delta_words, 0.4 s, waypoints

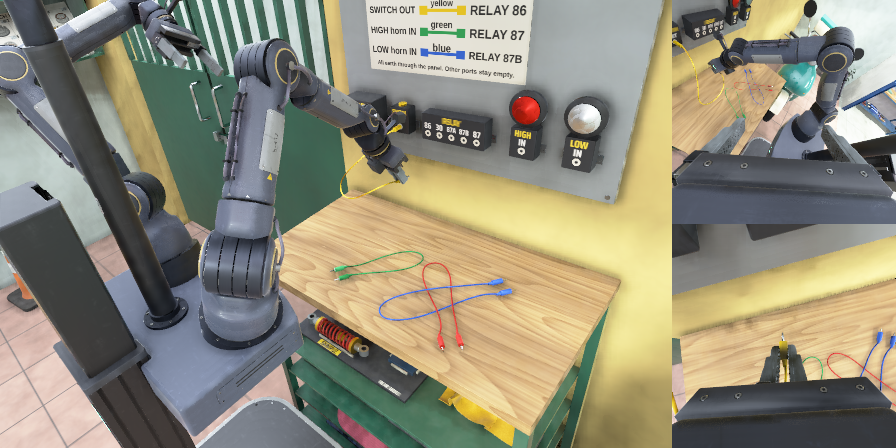R 97 573 1072, 41 86 29, 59 0 -81, 11. L -332 217 1033, 61 57 -54, -35 -42 -84, 110. Base. Camera 783, -7 54 84, 99 13 0

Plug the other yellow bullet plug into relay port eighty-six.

R right 23 up 85 near 2 ccw 8 close 11 L right 0 tipaway 0 B500500500
